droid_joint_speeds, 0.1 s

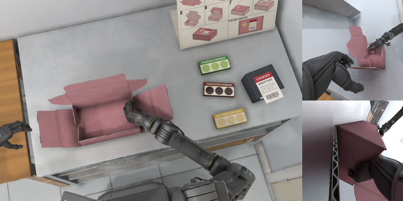R joints 3 38 -41 104 8 -8 -54, 483 -107 56, 93 0 -37, 0 100 0, 0, tips 12 38 102, 16 47 106, 5 46 106, -9 33 100, -24 41 91. L joints 5 62 -21 86 136 -59 -70, 430 300 122, -5 -60 -80, -63 64 -44, 62, tips 13 -2 104, 18 -77 105, 3 -76 105, -10 -77 102, -23 -78 91. Torso joints 798. Base. Camera 83 -88 1402, 28 -7 -96, -23 -97 0

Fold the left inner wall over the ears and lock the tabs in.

[0.00, 0.00, 0.00, 0.00, 0.00, 0.00, 0.00, 0.99, 0.000, 0.000, 0.000, 0.000, 0.000, 0.000, 0.000, 0.000, 0.000, 0.000, 0.000, 0.000, 0.000, 0.000, 0.000, -0.08, -0.22, 0.08, -0.15, 0.10, 0.09, -0.10, 0.23, 0.000, 0.000, 0.000, 0.000, 0.000, 0.000, 0.000, 0.000, 0.000, 0.000, 0.000, 0.000, 0.000, 0.000, 0.000, 0.000, 0.000, 0.000, 0.00]
